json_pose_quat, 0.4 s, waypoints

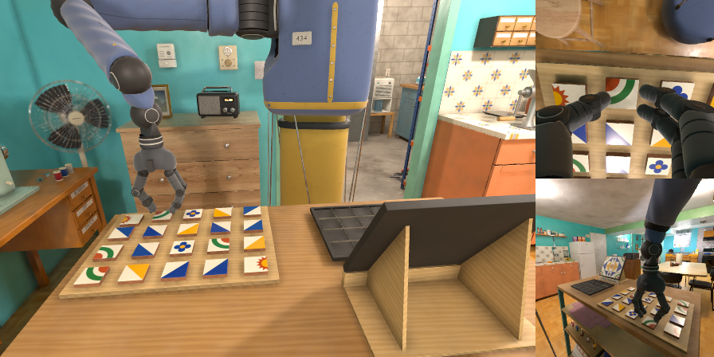R 549 -427 904, 0 0 -100, -24 97 0, 38, tips 0 -31 177, 15 29 178, -15 29 178. Camera 1231 0 1296, -91 -15 -39, -16 99 -2
{"arm": {"position": [0.549, -0.427, 0.904], "rotation": [0.002, -0.121, 0.993, 0.002], "gripper": 0.038, "thumb": [0.000, -0.031, 0.177], "index": [0.015, 0.029, 0.178], "middle": [-0.015, 0.029, 0.178]}}

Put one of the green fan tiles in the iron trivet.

{"arm": {"position": [0.550, -0.427, 0.892], "rotation": [0.003, -0.121, 0.993, 0.002]}}
